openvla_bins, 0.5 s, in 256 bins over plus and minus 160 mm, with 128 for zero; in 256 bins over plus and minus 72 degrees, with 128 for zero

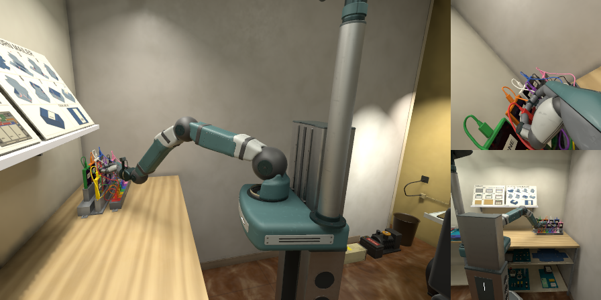R -619 94 1080, -98 8 -18, -19 -24 95, 0, tips 18 37 106, 19 58 108, 6 45 64. Base. Camera 501, 3 -98 -20

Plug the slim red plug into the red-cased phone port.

134 125 129 128 128 128 37 127 114 131 126 140 130 128 127 133 128 128 128
